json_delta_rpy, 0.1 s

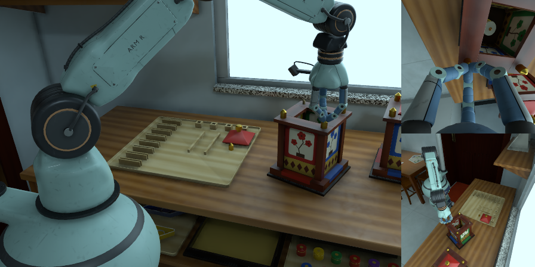R 438 -440 226, 3 0 -100, 75 -66 3, 0, tips 0 -7 145, 7 4 145, -6 4 145. Base. Camera -532 -497 660, 82 35 -45, 36 -93 -6

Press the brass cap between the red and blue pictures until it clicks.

{"arm": {"position": {"x": 0.1, "y": 0.0, "z": -4.8}, "middle": {"middle_x": -1.3, "middle_y": 0.7, "middle_z": 0.9}}}
